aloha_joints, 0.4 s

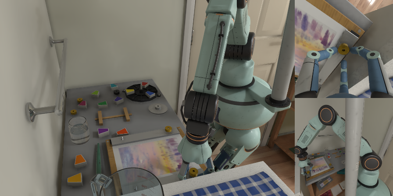R joints -46 39 97 -9 39 -39, 344 385 865, 0 0 -100, -5 100 0, 39, tips 0 -28 147, 24 14 146, -24 14 146. Torso joints 275. Base. Camera 598 806 1425, -23 -83 -51, -96 26 0
[-0.811, 0.677, 1.696, -0.164, 0.681, -0.685, 0.28, 0.000, -0.028, 0.147, 0.024, 0.014, 0.146, -0.024, 0.014, 0.146, 0.275, 0.000, 0.000, 0.000]

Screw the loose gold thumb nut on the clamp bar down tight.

[-0.866, 0.639, 1.794, -0.182, 0.623, -0.611, 0.28, 0.000, -0.028, 0.147, 0.024, 0.014, 0.146, -0.024, 0.014, 0.146, 0.275, 0.000, 0.000, 0.000]
